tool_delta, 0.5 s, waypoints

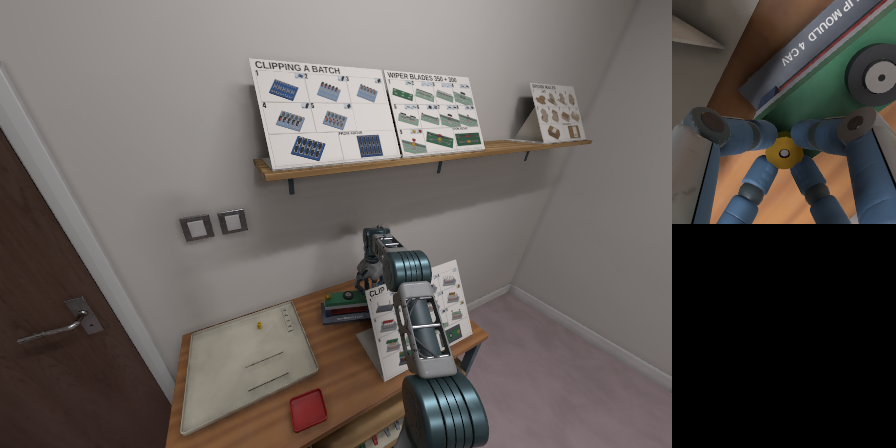R 139 673 719, 0 100 0, -20 0 98, 23, tips 0 -21 156, 21 0 157, 0 21 157, -20 0 156. Base. Camera 1589, 0 45 89, 100 0 0

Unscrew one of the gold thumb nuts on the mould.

R500500500500500492508t500495500i505500500m500505500r495500500 B500500500
